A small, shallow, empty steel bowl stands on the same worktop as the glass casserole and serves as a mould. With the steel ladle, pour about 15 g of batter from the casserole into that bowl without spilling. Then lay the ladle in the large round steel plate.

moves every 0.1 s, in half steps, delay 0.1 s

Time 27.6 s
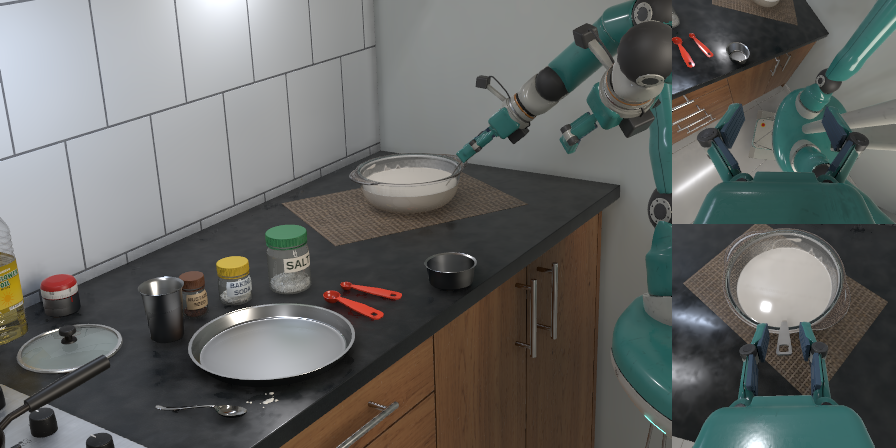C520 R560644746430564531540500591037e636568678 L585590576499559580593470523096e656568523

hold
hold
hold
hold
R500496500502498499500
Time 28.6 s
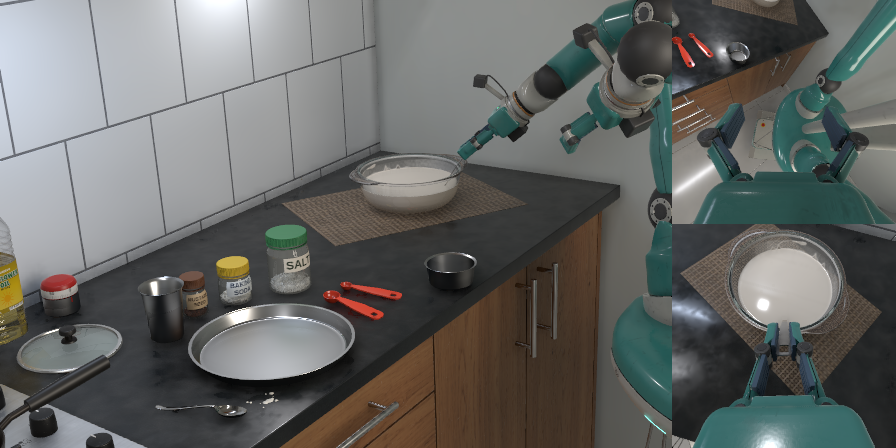C520 R559643746430565531533490594013e636568678 L585590576499559580593470523096e656568523

R496486498524478490500
R497484499521480492500
R497484499515484493500
R499482498511490496500
R499482498
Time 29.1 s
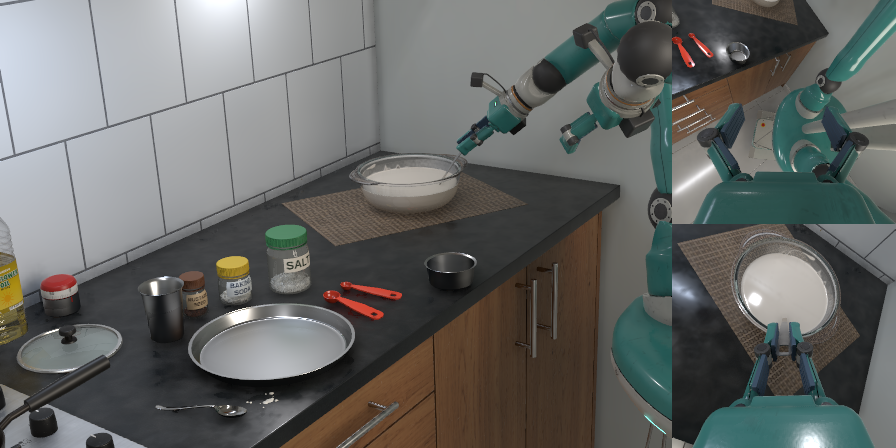C520 R558640746430565531514470594013e637568677 L585590576499559580593470523096e656568523

R500480500503498501500
R500482500
R500482500
R500482500
R500484500
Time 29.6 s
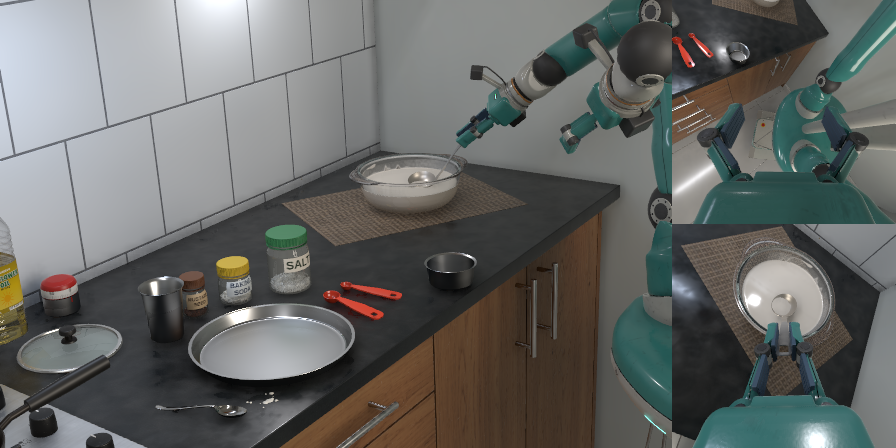C520 R558636745430564531513469594013e638567675 L585590576499559580593470523096e656568523

R500486500
R500488500
R500490500
hold
R500494500498502501500
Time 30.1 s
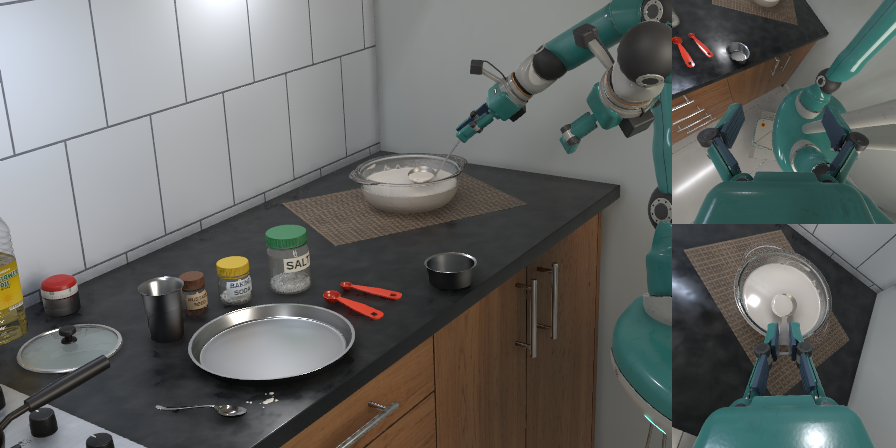C520 R558633746430564531513469594013e638567675 L585590576499559580593470523096e656568523

R501492502495504503500
R501492502490510503500
R502494503485516507500
R502492503480518510500
R502492503477522512500
